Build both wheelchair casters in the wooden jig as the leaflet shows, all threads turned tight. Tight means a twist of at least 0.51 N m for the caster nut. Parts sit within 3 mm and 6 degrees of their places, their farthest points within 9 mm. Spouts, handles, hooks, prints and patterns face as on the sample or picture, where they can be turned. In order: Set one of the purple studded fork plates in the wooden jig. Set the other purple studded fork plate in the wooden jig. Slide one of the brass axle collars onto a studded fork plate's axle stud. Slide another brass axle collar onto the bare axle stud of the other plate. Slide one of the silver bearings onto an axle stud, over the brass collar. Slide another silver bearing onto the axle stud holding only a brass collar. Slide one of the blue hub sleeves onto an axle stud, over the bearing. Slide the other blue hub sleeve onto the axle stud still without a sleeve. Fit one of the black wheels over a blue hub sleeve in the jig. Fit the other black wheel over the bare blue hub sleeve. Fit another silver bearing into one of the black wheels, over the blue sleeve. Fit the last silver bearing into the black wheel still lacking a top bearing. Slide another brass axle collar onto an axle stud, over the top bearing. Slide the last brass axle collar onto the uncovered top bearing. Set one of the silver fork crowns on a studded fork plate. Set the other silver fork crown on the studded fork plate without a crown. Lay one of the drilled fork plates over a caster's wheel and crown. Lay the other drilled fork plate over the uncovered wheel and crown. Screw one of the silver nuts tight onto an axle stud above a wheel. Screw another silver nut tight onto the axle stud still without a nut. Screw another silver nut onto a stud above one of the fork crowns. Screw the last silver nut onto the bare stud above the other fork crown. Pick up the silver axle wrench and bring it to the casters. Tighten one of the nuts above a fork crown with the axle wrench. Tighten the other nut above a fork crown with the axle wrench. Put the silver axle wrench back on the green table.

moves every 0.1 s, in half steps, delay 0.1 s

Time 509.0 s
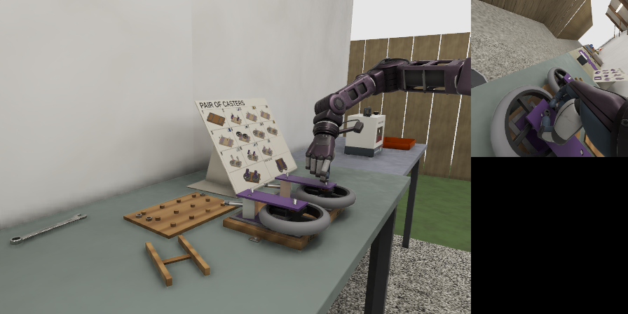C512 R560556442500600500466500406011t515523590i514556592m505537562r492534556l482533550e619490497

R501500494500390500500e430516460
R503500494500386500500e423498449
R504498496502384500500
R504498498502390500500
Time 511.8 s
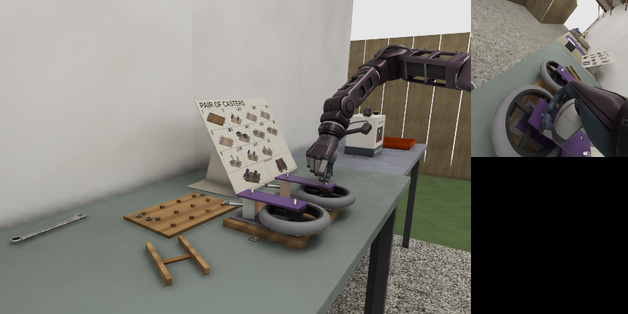C512 R560556442500600501436501423003t515527590i516548592m506537555r492533549l482533544e619480496

R502500498498548500500i501492495m500501498r500501499l500501499e522532516
R502500500500552500500
R502502500500560500500
R502500500500570500500
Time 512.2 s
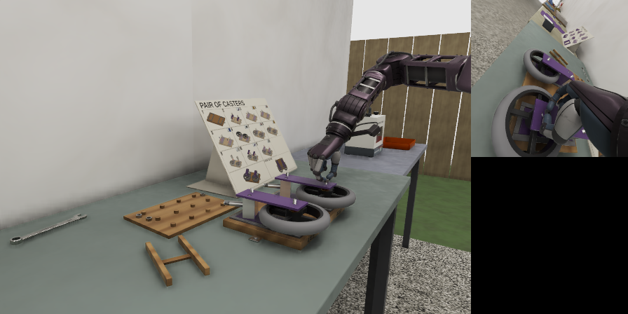C512 R560556442500600500413500451003t514527590i517548592m506538553r492534548l482534543e622485498

R502500500500582500500r499501499l500501499
R502500500500596500500e460526483
R502500500500606500500e433504466
R502502498500608500500e404464438
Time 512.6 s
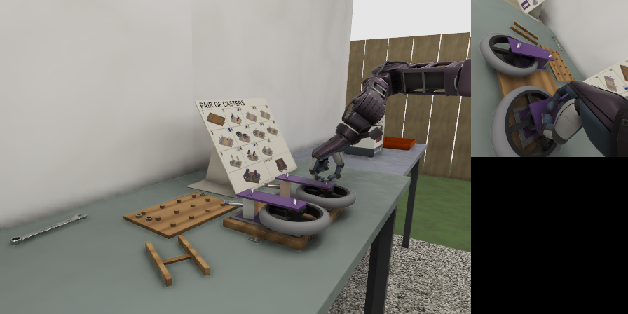C512 R560556443500600499402500519003t514527590i517548592m506538552r491535547l482535542e615492496

R504502496502606500500e387408410
R502500498504574500500e416410419
R502500500504534500500
R502500502t502506498i500493496r500501500
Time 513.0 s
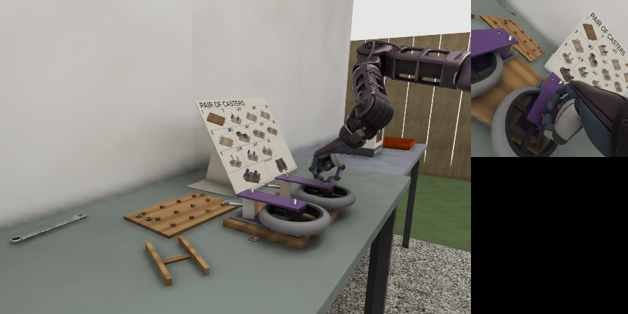C512 R560556443499600500424499565003t514527590i517548592m506538552r491535547l482535542e600478482

hold
hold
hold
R500500498t501503499i501497499e498490496
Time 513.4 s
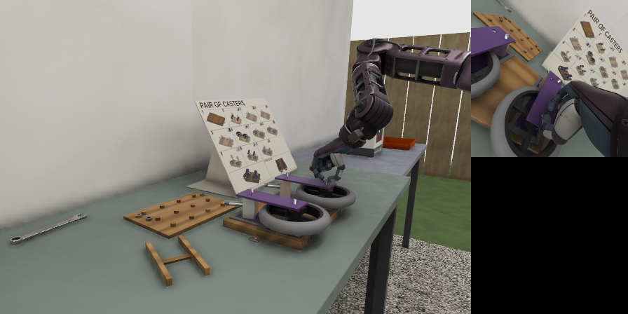C512 R560556443500600500425500566004t515526590i515547592m506538552r491536547l482535542e599478482

R502498498t500499500i500501500e495484488
Rt500497500i500503500
R500498498500492500500t499495500i499505500
R498500498500454500500i499508500m500499503r500499502l500499502
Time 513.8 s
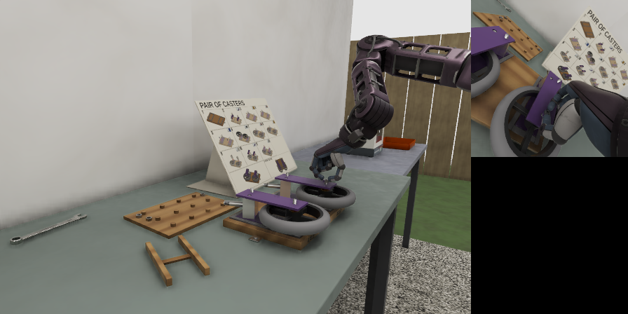C512 R561556443500600500424500565006t515525590i516549592m506538552r491536547l482535542e599476481

R498500498500412500500t500499500i499506500m500498506r500498503
R500500496500390500500m500499507r500498506l501498505e587524573
R500498496500388500500m500499506l500499503e593546572
R500498498500398500500m500500504l501498503e581548557
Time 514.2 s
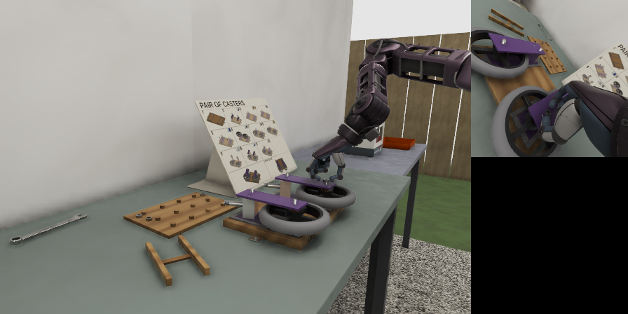C512 R560557443501600500400501501010t515523590i514556592m506536559r491534552l482533547e614480493

R498498496500408502500r500500502l500499502e555528533
R497500494500422502500m500501502r500500502l501499502e529510515
R498498496498436500500e512496505
R498498498498444500500l500500501e504496502
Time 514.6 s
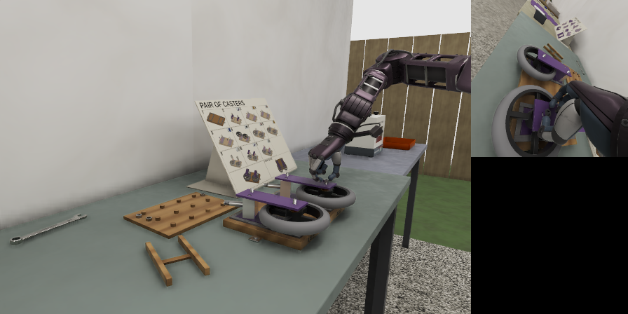C512 R560557442500600501413501451010t515523590i514556592m506537562r492534555l482532549e621483498

R498498498500450502500e500508502
R500500496502450502500e500522504
R502500496502448500500l500501501
R502500496500440500500
